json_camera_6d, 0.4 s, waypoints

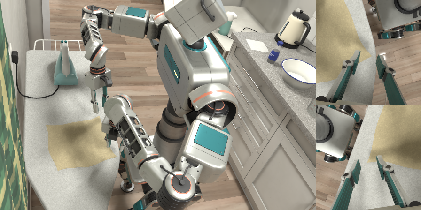R -254 8 1423, -4 81 58, -64 42 -64, 40. L -170 160 1284, -15 58 80, 95 30 -4, 41. Camera 1952, 19 -72 -67
{"right": {"position": [-0.254, 0.008, 1.423], "rotation": [0.763, 0.401, -0.507, -0.645, 0.419, -0.639], "gripper": 0.040}, "left": {"position": [-0.170, 0.160, 1.284], "rotation": [0.263, -0.757, 0.598, 0.953, 0.299, -0.040], "gripper": 0.041}}

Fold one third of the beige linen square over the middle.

{"right": {"position": [-0.264, 0.046, 1.456], "rotation": [0.717, 0.419, -0.557, -0.695, 0.379, -0.611], "gripper": 0.040}, "left": {"position": [-0.179, 0.197, 1.318], "rotation": [0.196, -0.786, 0.587, 0.968, 0.250, 0.012], "gripper": 0.041}}
